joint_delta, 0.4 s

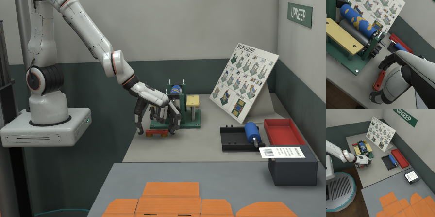R joints 27 2 135 56 25 -93, 510 -129 28, 0 0 -100, 100 9 0, 94, tips 22 10 177, 33 122 178, 9 129 178, -14 57 84, -32 58 75. Torso joints 441. Base. Camera 669 -1569 532, -9 96 -28, 100 8 -5

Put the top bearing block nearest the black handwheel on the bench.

R498500499497499505501t500499500i501502500m500496499r500500506l502498507 B500500500
